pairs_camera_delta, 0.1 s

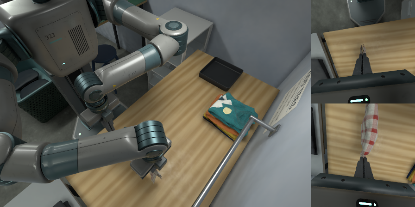R -11 231 606, 0 58 82, 67 -61 43, 3. L -187 105 695, 0 58 81, 67 -60 43, 3. Base. Camera 1608, 0 -57 -82

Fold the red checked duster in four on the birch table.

R: position x=+2 y=+1 z=+6 rotation rx=+0.0 ry=-0.1 rz=-0.1 grip=-1 | L: position x=+2 y=+0 z=+6 rotation rx=+0.0 ry=+0.0 rz=-0.1 grip=-3 | base forward=+0 left=+0 turn_left=+0.0
